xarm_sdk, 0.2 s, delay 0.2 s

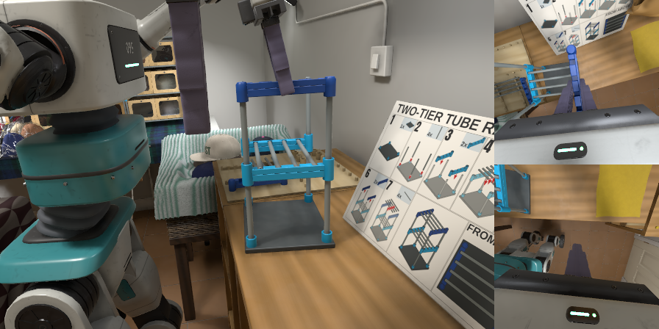R 299 -366 341, 0 -1 -100, 0 -100 1, 0. L 436 -78 338, 22 -2 -98, -4 -100 1, 17. Base. Camera 333 -706 406, 4 95 -32, 100 -6 -6
right.set_servo_cartesian([298.8, -365.6, 341.3, 179.6, 0.0, 0.2])
right.set_gripper_position(0)
left.set_servo_cartesian([436.1, -78.1, 337.6, 179.3, -12.6, -1.9])
left.set_gripper_position(113)
base.move(0.0, 0.0, 0.0)

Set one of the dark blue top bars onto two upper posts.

right.set_servo_cartesian([298.9, -365.7, 341.3, 179.6, 0.0, 0.2])
right.set_gripper_position(3)
left.set_servo_cartesian([436.1, -78.2, 336.6, 179.3, -12.6, -1.9])
left.set_gripper_position(199)
